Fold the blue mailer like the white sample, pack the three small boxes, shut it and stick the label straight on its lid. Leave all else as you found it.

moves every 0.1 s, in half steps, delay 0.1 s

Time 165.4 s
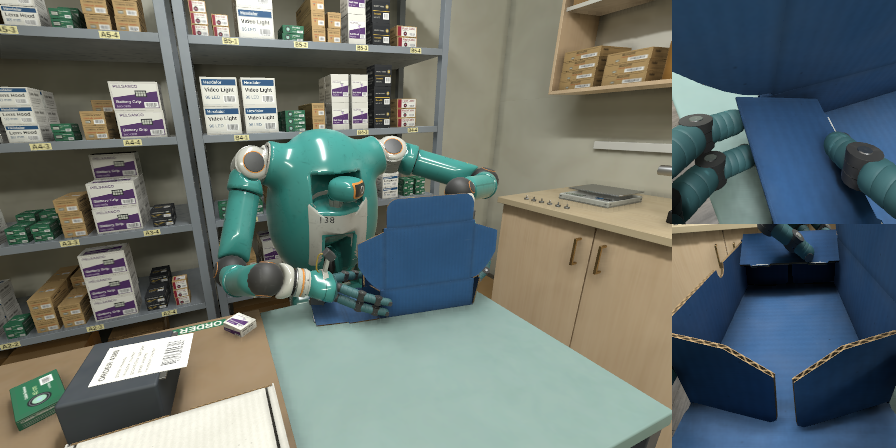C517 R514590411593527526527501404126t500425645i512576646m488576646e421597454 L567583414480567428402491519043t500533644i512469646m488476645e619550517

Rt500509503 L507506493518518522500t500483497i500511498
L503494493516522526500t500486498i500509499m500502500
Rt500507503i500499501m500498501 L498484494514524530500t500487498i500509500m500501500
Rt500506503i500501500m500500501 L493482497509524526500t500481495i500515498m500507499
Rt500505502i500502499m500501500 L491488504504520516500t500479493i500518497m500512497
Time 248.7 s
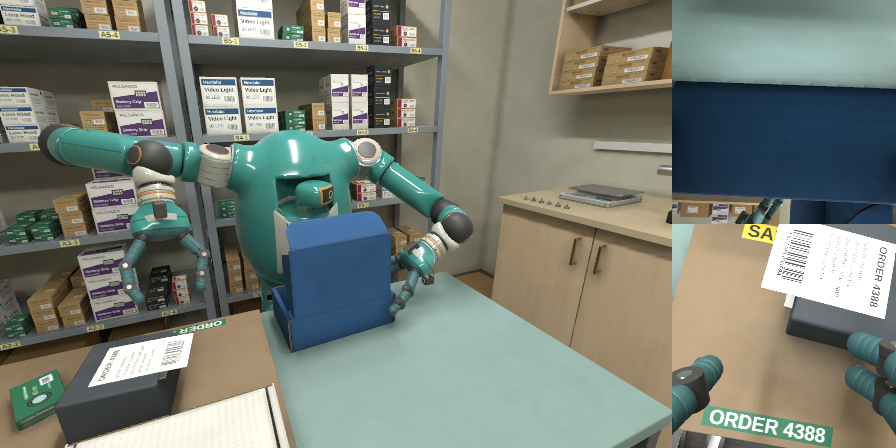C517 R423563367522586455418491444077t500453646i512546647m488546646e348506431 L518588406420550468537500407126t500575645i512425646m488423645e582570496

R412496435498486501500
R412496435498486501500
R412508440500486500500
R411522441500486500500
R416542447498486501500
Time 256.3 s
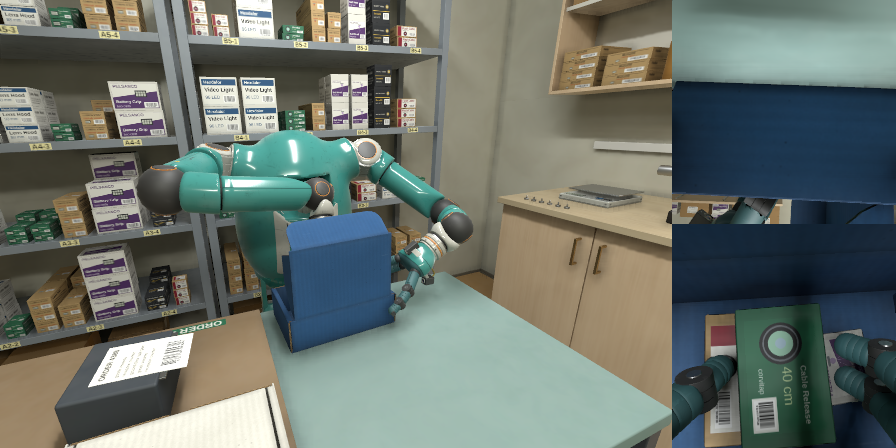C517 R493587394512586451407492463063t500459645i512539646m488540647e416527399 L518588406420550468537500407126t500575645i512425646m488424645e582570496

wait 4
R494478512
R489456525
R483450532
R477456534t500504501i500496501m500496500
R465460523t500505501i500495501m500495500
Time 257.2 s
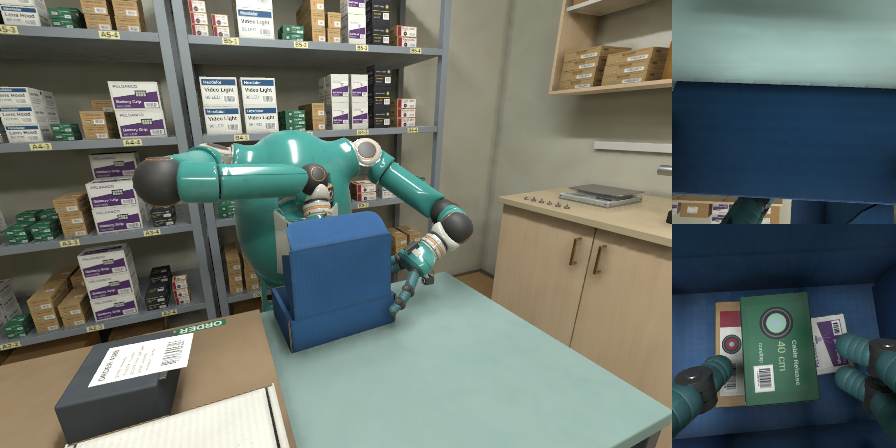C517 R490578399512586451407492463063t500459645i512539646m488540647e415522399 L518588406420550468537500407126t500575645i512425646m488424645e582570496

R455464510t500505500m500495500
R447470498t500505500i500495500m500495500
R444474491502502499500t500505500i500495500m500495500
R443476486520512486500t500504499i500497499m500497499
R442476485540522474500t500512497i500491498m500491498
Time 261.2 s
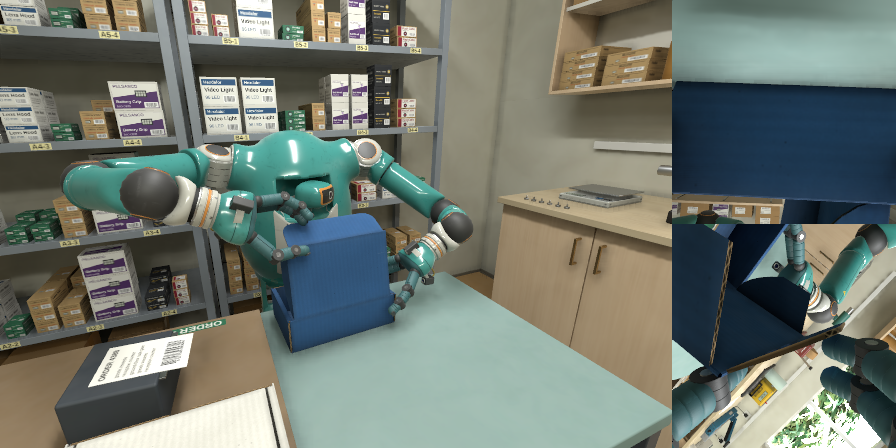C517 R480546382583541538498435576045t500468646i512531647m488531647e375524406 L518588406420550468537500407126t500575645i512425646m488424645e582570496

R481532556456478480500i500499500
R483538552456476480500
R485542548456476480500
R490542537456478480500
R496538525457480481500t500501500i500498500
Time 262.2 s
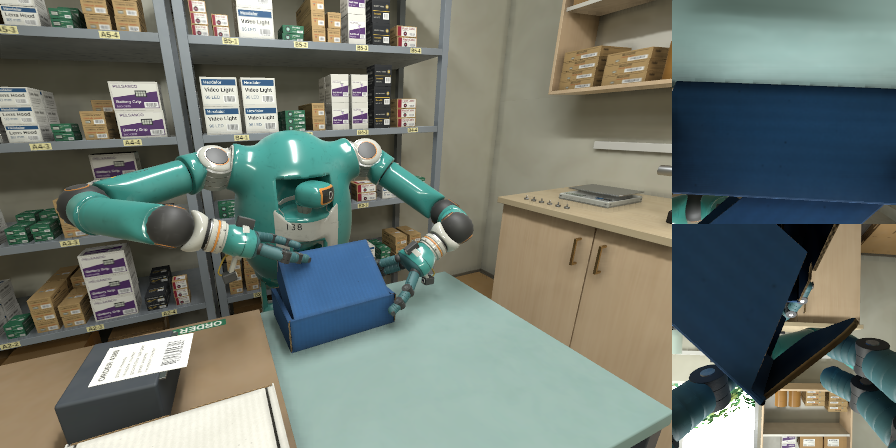C517 R476562399583540538455507589046t500468646i512532647m488531647e363537414 L518588406420550468537500407126t500575645i512425646m488423645e582570496

R508520484500500500500i500496499
R509522481507504503500
R508524480511506505500i500494499
R507516485
Rt500502500i500496499m500497499
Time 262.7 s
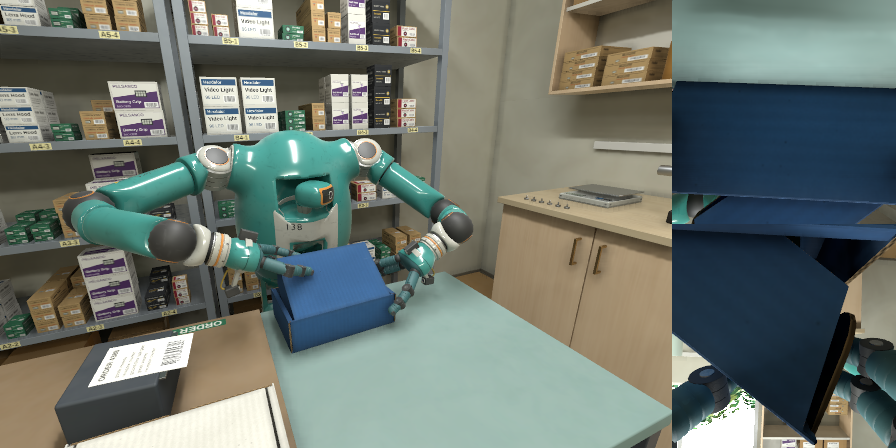C517 R477568396583540538455508589046t500469645i512534647m488531647e366540413 L518588406420550468537500407126t500575645i512425646m488424645e582570496

R501504494501502502500t500505500i500494499m500495499
Rt500508499i500491499m500493499
Rt500506499
R502504496t500503499i500493499m500498499
R504512495503504500500t500501500i500495499m500499500
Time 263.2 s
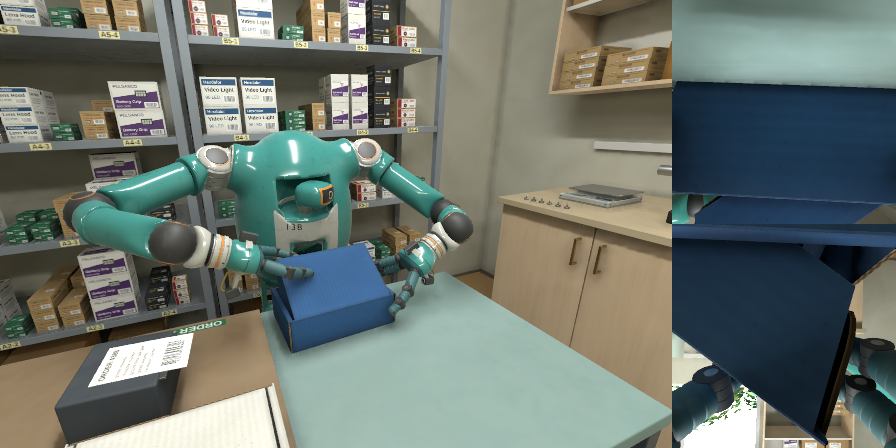C517 R477568395583541538455508589042t500471645i512534647m488527646e366541413 L518588406420550468537500407126t500575645i512425647m488424645e582570496

R505522497t500499500i500496499m500501500
R504526499494500499500
R502528503488496497500t500497501i500496500m500499500
R501524504489496495500t500498501i500494500m500497500
R500520507496498498500t500501501i500491499m500494499
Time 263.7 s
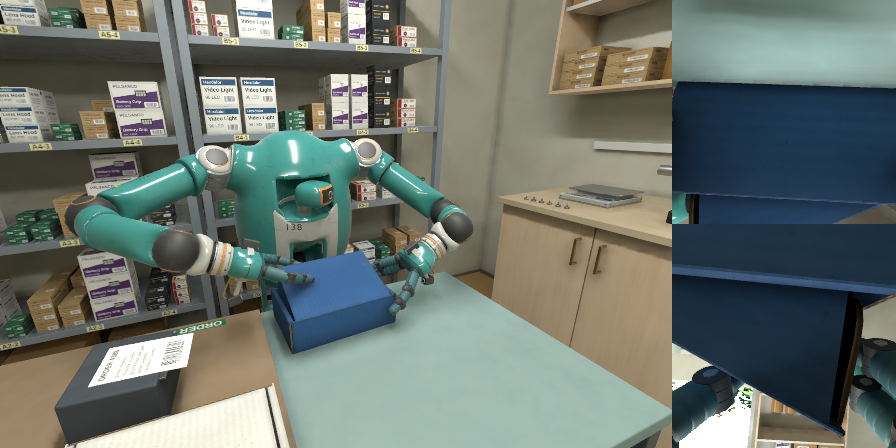C517 R477573396584541537454515588045t500472644i512537647m488530647e366543414 L518588406420550467538500407126t500576644i512426647m488424646e582570496

R499518508505502504500t500503500i500488498m500492498 Lt500485505i500510503m500511504
R499514508512504506500t500505499i500490498m500494498
R493510515508502504500t500503499i500494499m500497499
R486508525501498502500t500498500i500499500m500503500
R481508536t500494501i500504501m500508501
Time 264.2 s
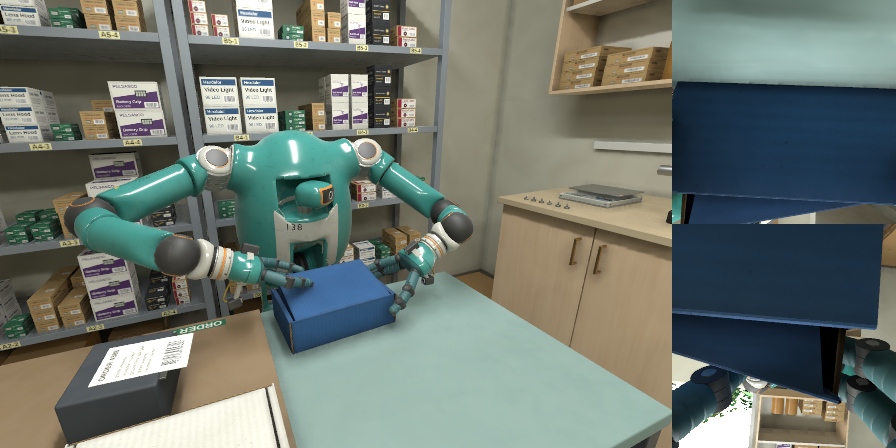C517 R476576400584541536455513588041t500470645i512530646m488527646e364544415 L518588406420550467538500407126t500576644i512426646m488424645e582570496

R480510541t500493501i500506501m500509501
R484516533t500495500
R489522523
R495522511
R498522504t500503500
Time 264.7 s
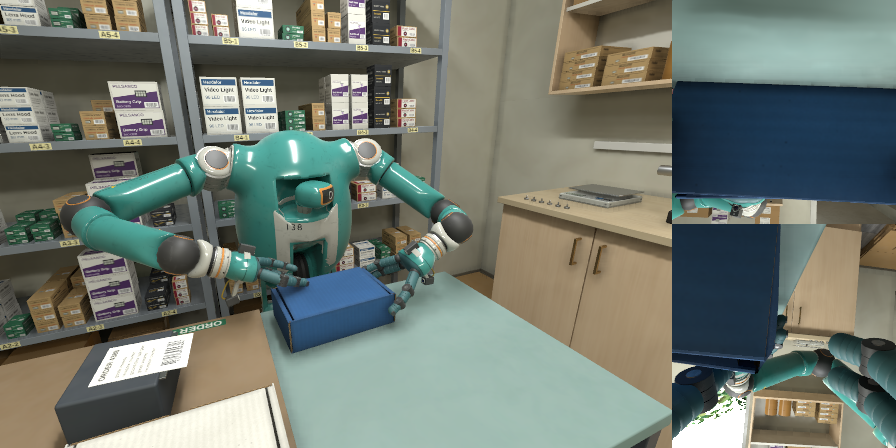C517 R472580407584541537455513588059t500459646i512535647m488535647e358544420 L518588406420550468537500407126t500575645i512426646m488424645e582570496

Rt500504500
Rt500505500
Rt500506500
Rt500507500
R496500501t500506500i500495500m500496500 Lt500489504i500508503m500508503
R473472490t500513500i500488500m500488500 Lt500496501i500503501m500503501
R453444479498498501500t500505500i500495500m500495500 Lt500501500i500499500m500499500
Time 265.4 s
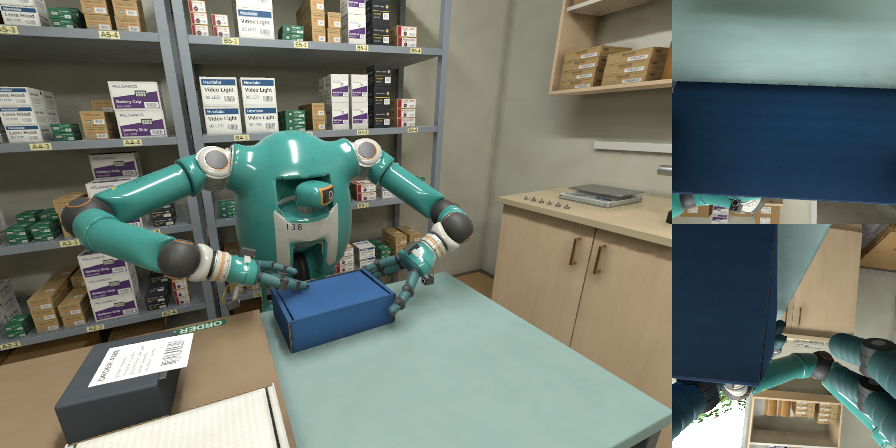C517 R472581408584541537455514588057t500461646i512535647m488535647e358545420 L518588406420550468537500407126t500575645i512425646m488424645e582570496

R458448479484488502500t500506500i500494500m500495500 Lt500502500i500498499m500498499
R472470485470474502500t500506500i500494500m500495500 Lt500503499i500497498m500497498
R482482486462468502500t500506500 Lt500503498i500496497m500497497
R483486487460468502500t500506500i500494500m500495500e514476485 L507496503t500509494i500493495m500492494
R482486488460468502500t500506500i500494500m500495500 L536476516t500507496m500495497
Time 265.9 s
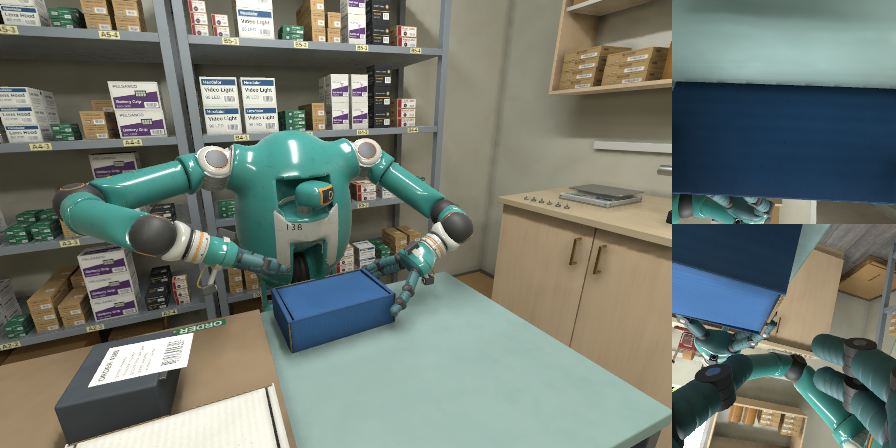C517 R462571403577549541441529576035t500473646i512524647m488525647e356537420 L518588406420550467537500407126t500579643i512422644m488420643e582570496

R480484490460468502500t500506500i500494500m500495500 L566454527t500494503i500504502m500503502
R483484490459468505500t500506500i500494500m500495500 L562432522t500482506i500510505m500510507
R483484490459468505500t500506500i500494500m500495500 L540416511497502500500t500484505m500512506
R480486490460468502500t500506500i500494500m500495500 L520412493486506490500t500492502i500509503m500512504
R480486490460468502500t500506500i500494500m500495500 L501418477472510481500t500501500i500512501m500513501
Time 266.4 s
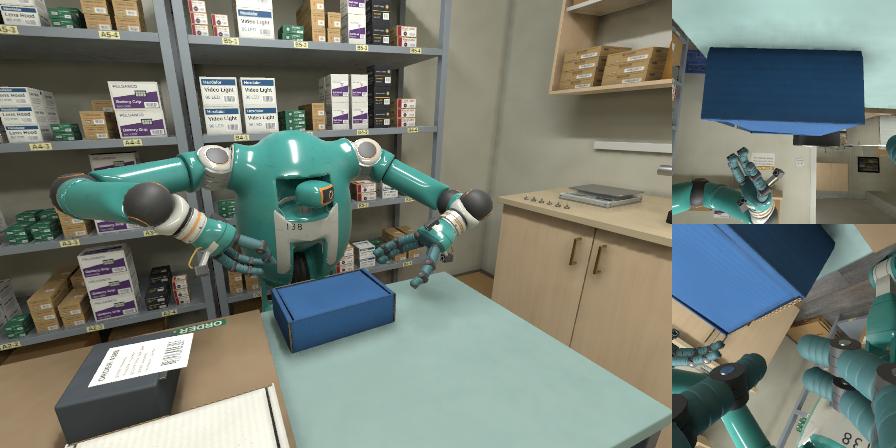C517 R457567400562567540422550538019t500481646i512516647m488518647e358531417 L530574410420550467537499407126t500570645i512425646m488423645e589562500

R480486490461468504500t500506500i500494500m500495500 L476440453463514475500t500503500i500513500m500513500
R483484490461468504500t500506500i500494500m500495500 L453468435461514474500t500501500i500511500m500512500
R482486488460468502500t500506500i500494500m500495500 L441486424463514475500t500494500i500511500m500512500
R480486490460468502500t500506500m500494500 L438490424461514474500t500488500i500512500m500512500
R480486492461468504500m500494500 L438492427460514475500t500488500i500512500m500512500
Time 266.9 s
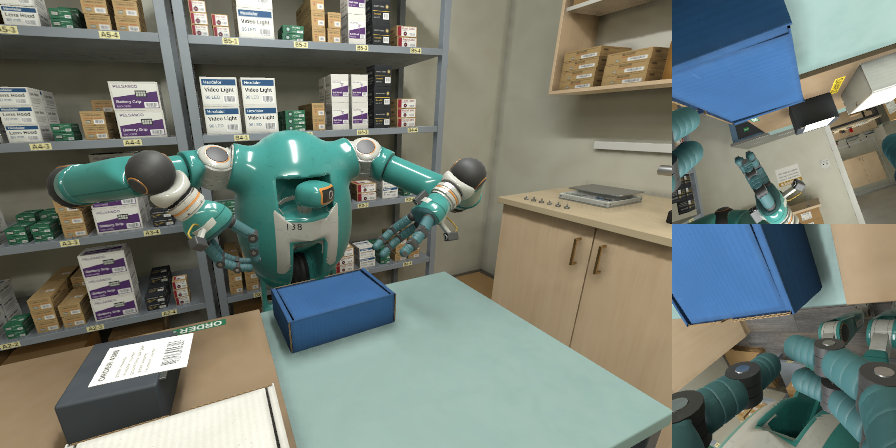C517 R451563397550582529416554492002t500490646i512507647m488511647e358526417 L523560396427555460521463410110t500570645i512442647m488442647e585555486

R483486493462470502500m500494500 L434494432460512475500t500490500i500512500m500512500
R489492495477482502500t500505498i500496498m500497498 L426500438460512475500t500491500i500512500m500512500
R496498498491494501500t500510495i500491496m500493497 L420504444461514474500t500491500i500512500m500512500
Rt500515492i500488494m500490495 L418508451461514474500t500490500i500512500m500512500
Rt500515492i500487494m500489495 L416508455460512475500t500490500i500512500m500512500
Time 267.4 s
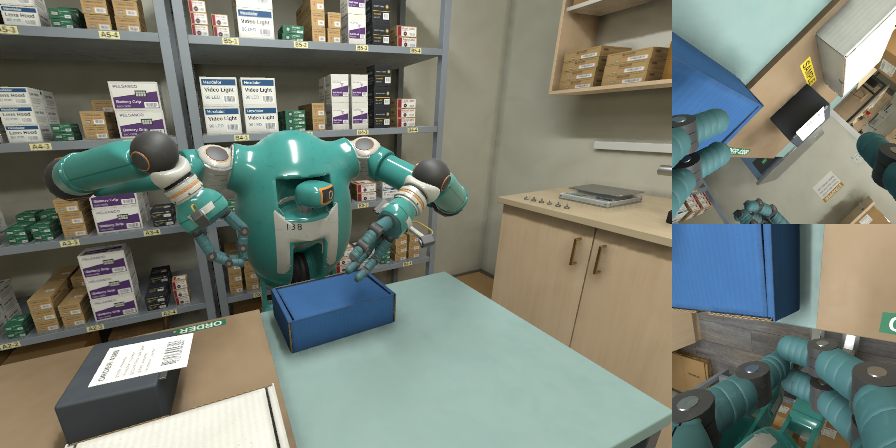C517 R448561395544588516420546462000t500496645i512504647m488505646e357523418 L504559378435556449496430429076t500553646i512460647m488460647e574553470

Rt500508496i500493497m500495498 L415510457460512475500t500490500i500512500m500512500e445508461
Rt500502499i500497499m500499500 L415510457460512475500t500490500i500505500m500505500
R500500500t500499500i500499499m500501500 L414510456460514475500t500488500i500505500m500505500
Ri500500499m500501500 L416512455461514474500t500488500i500503500m500503500
L414512456463512475500t500488500i500503500
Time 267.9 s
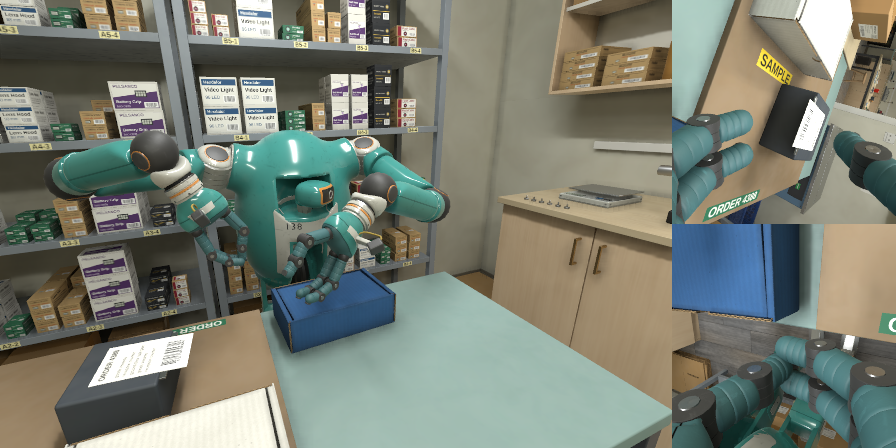C517 R448561395544588516420546462000t500496645i512503646m488505646e357523418 L481562365441549437468413462048t500538646i512473647m488473647e559553459

Rt500502499i500498500 L414512456468510479500t500497499i500504499m500504499
L414510456481506487500t500488497i500511497m500511497
Rm500499499 L421508458492502496500t500498500i500501500m500501500
Ri500498499m500499500 L453506475t500490498i500505499m500505499
Lt500501501i500495501m500495501
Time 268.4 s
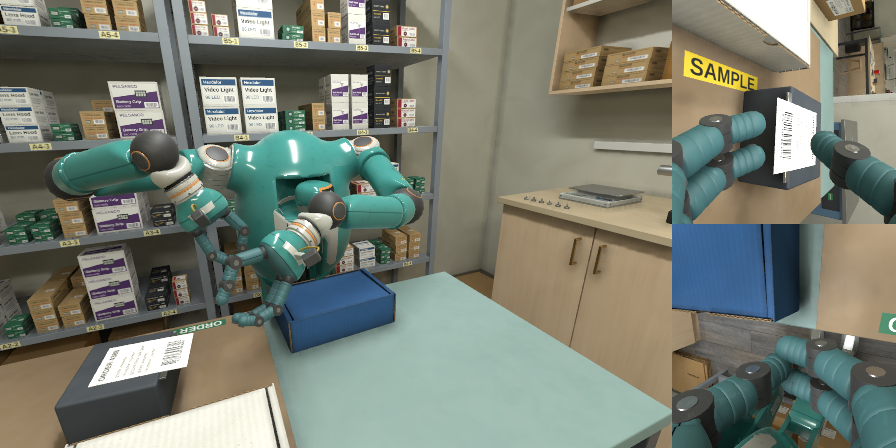C517 R448561395544588516420546462000t500496645i512504647m488505646e357523418 L457564352442543431452413486025t500524644i512481645m488482645e538551449

Rm500499500 L503500500t500501501i500496501m500496501
L503500500
L499504498
L492522496499498508500
L483542493496498518500
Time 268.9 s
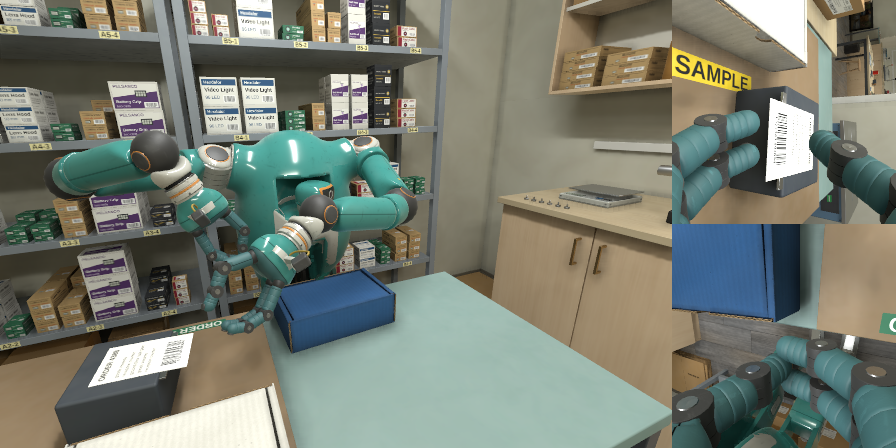C517 R448561395544588516420547462000t500496645i512504647m488505646e357523418 L455565351443543430452413486030t500524645i512477647m488477646e536551449

L473546490494498522500
L466538487494498519500
L456522487497498512500
L453510487
L469502491498500501500
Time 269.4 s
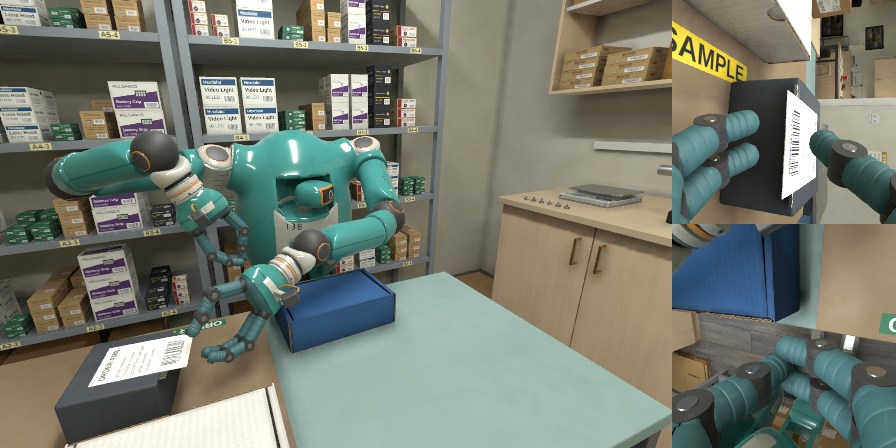C517 R448561395544588516420546462000t500496645i512504647m488505646e357523418 L447574348438531428467406489031t500525645i512477647m488477646e528559451

hold
hold
Lt500496500i500504500m500504500
Lt500495500i500505500m500505500
Lt500495500i500505500
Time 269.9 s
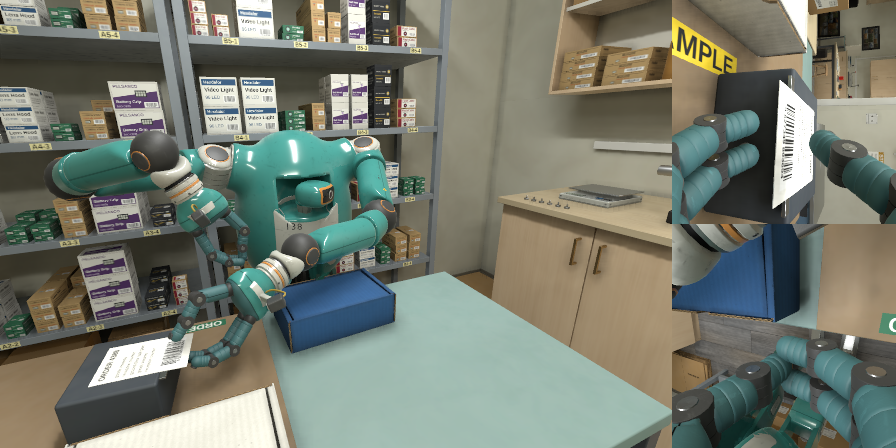C517 R448561395544588516420546462000t500496645i512504647m488505646e357523418 L443574347438530428467406490030t500524645i512477647m488477647e523558450

Lt500495500i500505500m500505500
Lt500495500i500505500m500505500
Lt500495500i500505500m500505500
Lt500495500i500505500m500505500
Lt500495500i500505500m500505500
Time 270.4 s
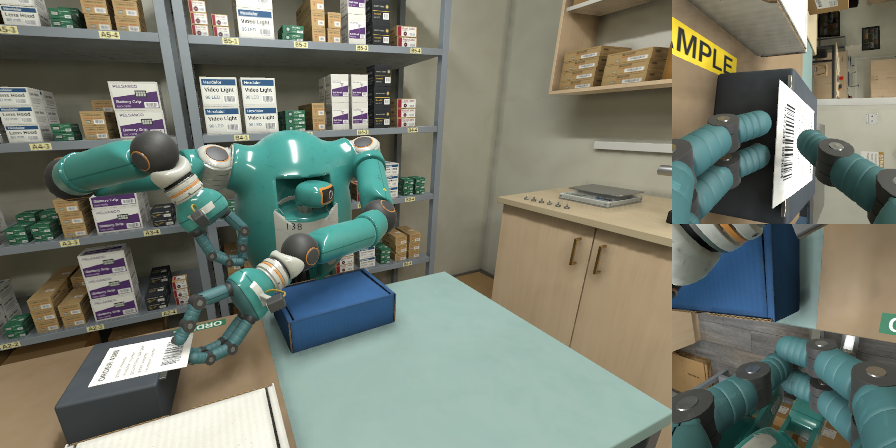C517 R448561395544588516420547462000t500496645i512504647m488505646e357523418 L443574347438530428467406490014t500516645i512485647m488485647e523558450

Lt500495500i500505500m500505500
Lt500495500i500505500m500505500
Lt500495500i500505500m500505500
Lt500495500i500505500m500505500
Lt500499499i500502499m500501499
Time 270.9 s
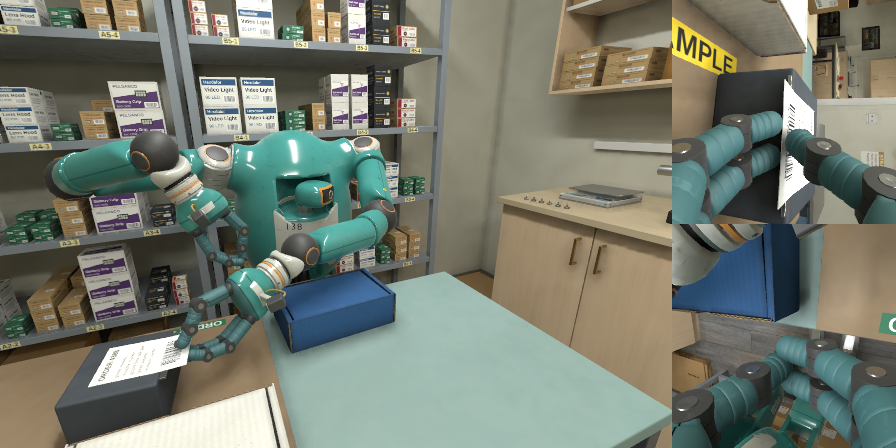C517 R448561395544588516420547462000t500496645i512504647m488505646e357523418 L443574347438530428467406490001t500509646i512491647m488491647e523558450

Lt500495497i500505497m500503498
Lt500492495i500507496m500505497
Lt500490495i500508496m500506497
hold
hold
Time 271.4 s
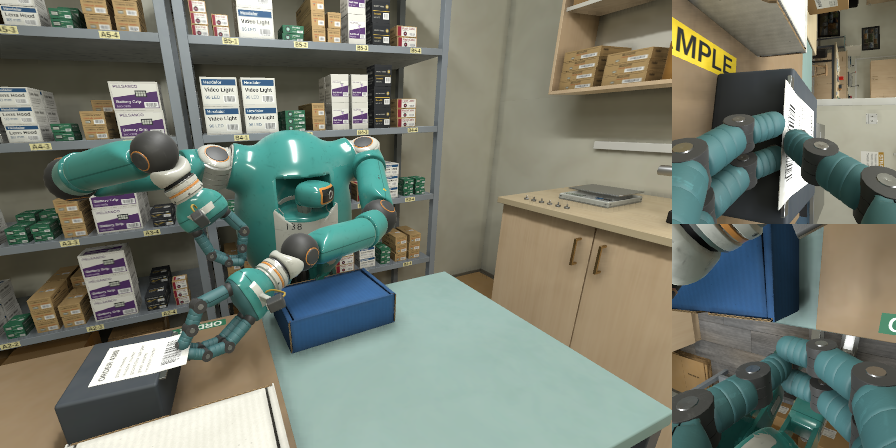C517 R448561395544588516420547462000t500496645i512504647m488505646e357523418 L443574347438530428467406490000t500507645i512493646m488495645e523558450

hold
L510498503
L520494508
L540488511
L548482515
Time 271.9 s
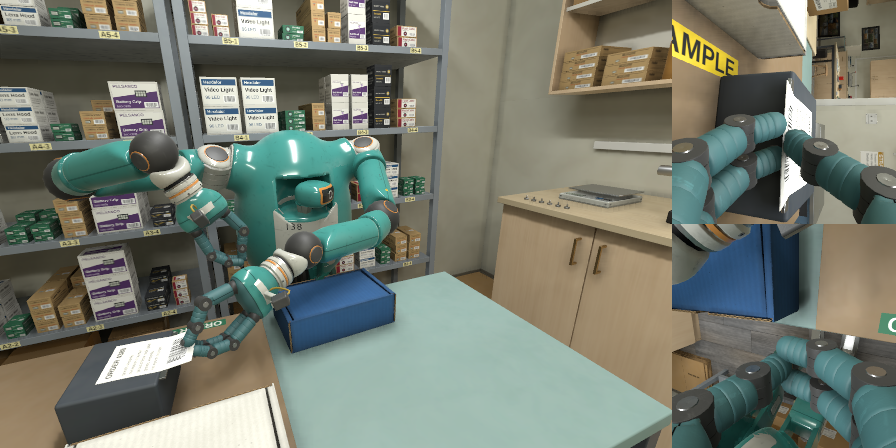C517 R448561395544588516420547462000t500496645i512504647m488505646e357523418 L446574348438530428467406490000t500507645i512493646m488495645e525559450

L533488508
L510496503
hold
hold
hold
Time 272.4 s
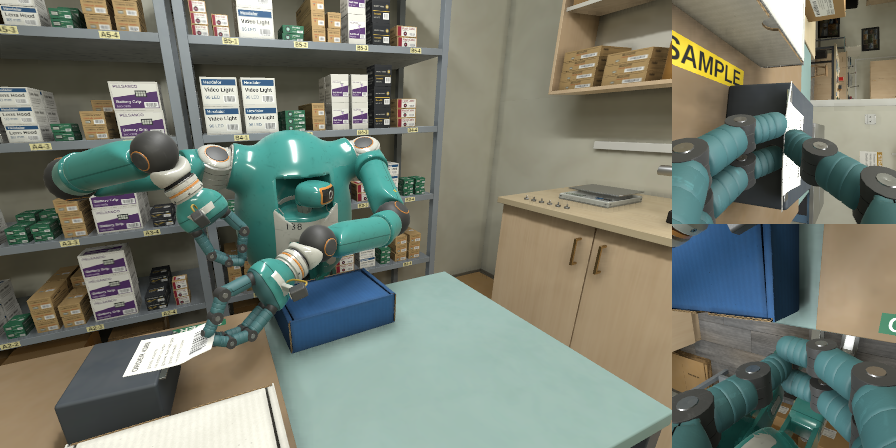C517 R448561395544588516420547462000t500496645i512504647m488505646e357523418 L452572350438530428467406490000t500507644i512494646m488494645e532560452

L520464508
L543434519i500506498m500507497
L561440537500498500500
L566468554500496500500
L568490564502496499500
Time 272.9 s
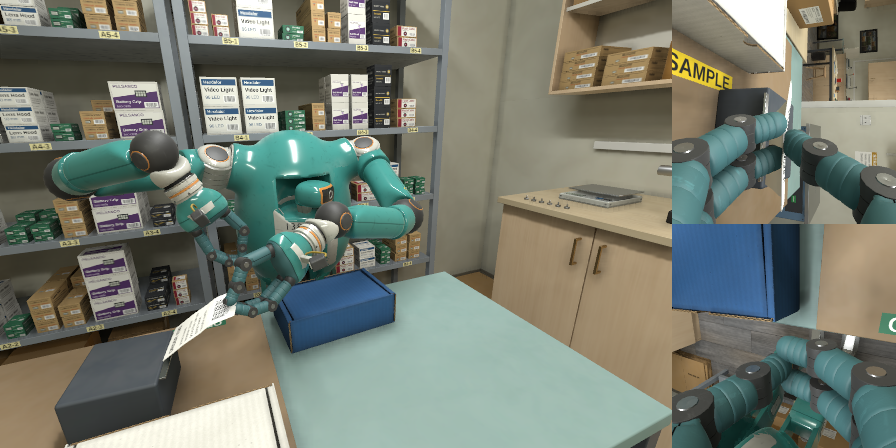C517 R448561395544588516420547462000t500496645i512504647m488505646e357523418 L460562354438530427467406489000t500507644i512494646m488494645e541559454

L565502569502496499500
L566508571499496498500
R504500499 L566510571499496498500
R529494492 L564510572502496499500
R556490482 L564510572502496499500e563516563
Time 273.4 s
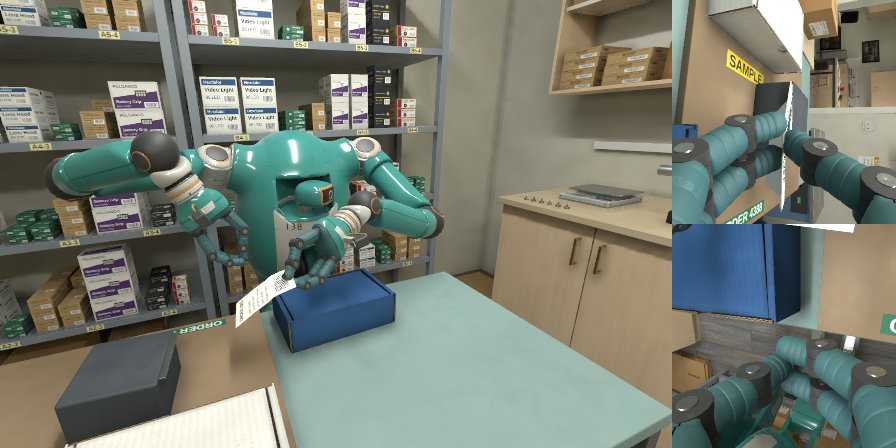C517 R449561394544588516420547462000t500496645i512504647m488505646e357523418 L479561375442531424467407488000t500507644i512494646m488494645e560568468

R569490475 L565510569502496499500e563510568
R569490475 L565510569500496497500e558508571
R568486478 L563508571500496497500e556504578
R562488480500502500500 L558510567e550500577
R538494488 L535506542500498500500e532498548
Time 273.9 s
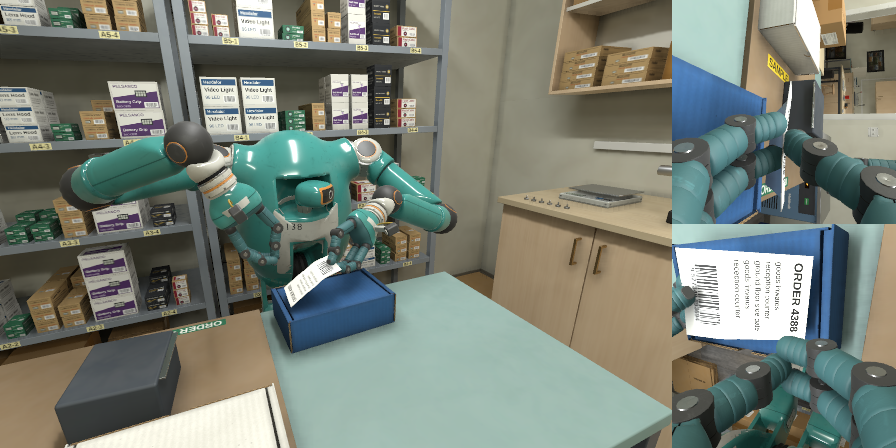C517 R467557388544588516420546462000t500496645i512504647m488505646e374526407 L497564395446533422465407485000t500507644i512494646m488494645e576572487

R512500496 L511504512e510500515
hold
hold
L500500500
hold
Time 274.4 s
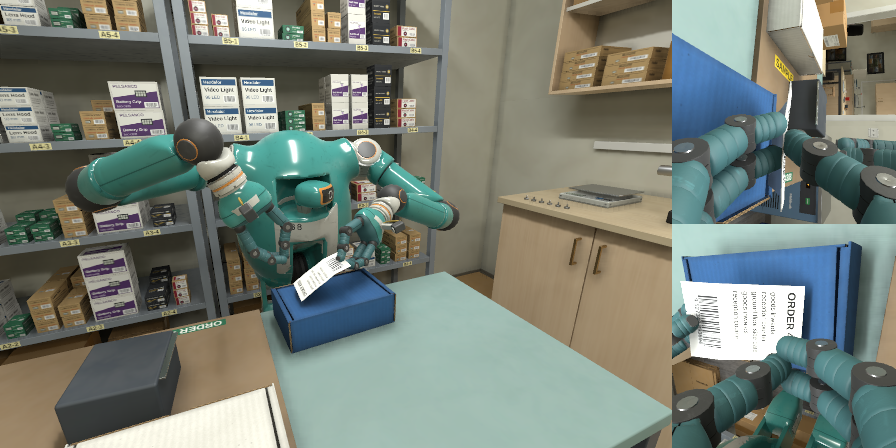C517 R470557387544588516420546463000t500496645i512504647m488505646e378526405 L500564398447532422466407485000t500507644i512494646m488494645e580571494

L501500502
R500500500 L501498502t500492497m500508497
hold
hold
hold
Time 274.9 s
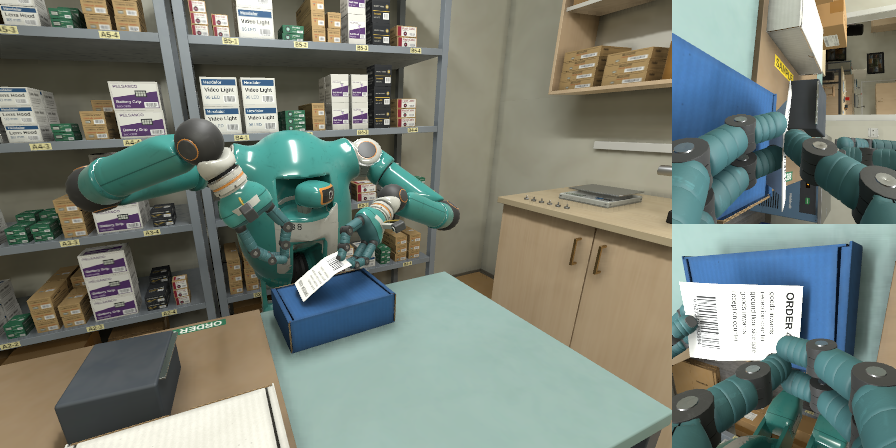C517 R470557387544588516420546463000t500496645i512504647m488505646e378526405 L500564399447532422466407485000t500507645i512493646m488494646e580571494

R512510506483498507500t500501499i500499499 L501504502500498493500
R522520514466498514500t500498500i500502500m500502500 L503506505500496486500
R527522517460498516500t500491500i500508500m500507500 L503508508500494483500
R526524516461498518500t500487501i500512501m500510501 L503510505502494482500
R525526514461498518500m500509501 L502514503509494479500
